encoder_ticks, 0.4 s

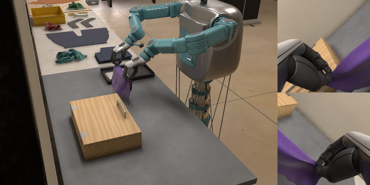R joints 86 32 -95 107 33 -75 86, 545 -99 1016, 17 0 -98, 98 0 17, 0, tips 16 43 123, 21 56 125, 4 54 124. L joints 98 34 -110 109 37 -67 93, 546 124 1016, 17 0 -99, -99 0 -17, 0, tips 15 -43 122, 21 -55 124, 4 -54 124. Torso joints 372. Base. Camera 1010 1498 1736, -31 -82 -48, -94 35 0
3030,2411,962,3270,2423,1190,3028,0,16,43,123,21,56,125,4,54,124,3162,2437,799,3288,2467,1289,3109,0,15,-43,122,21,-55,124,4,-54,124,372,0,0,2048

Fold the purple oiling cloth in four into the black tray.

3036,2439,964,3402,2474,1101,3073,0,17,57,117,20,46,121,4,52,122,3179,2471,800,3423,2515,1210,3143,0,17,-55,118,20,-46,121,4,-51,122,372,0,0,2048
